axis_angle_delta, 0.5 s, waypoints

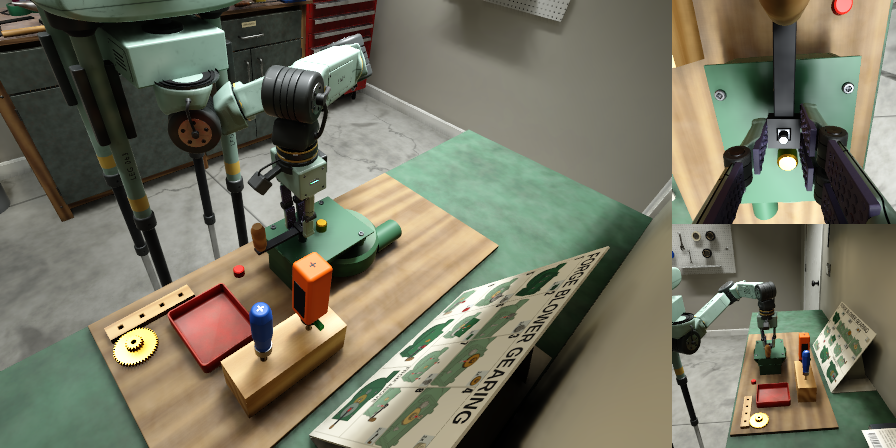R 601 8 154, 1 7 -100, -100 6 0, 25. Camera 994 -318 623, -51 54 -68, 67 74 8

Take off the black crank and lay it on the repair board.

position: 1.0 0.8 3.5; gripper: 0.0
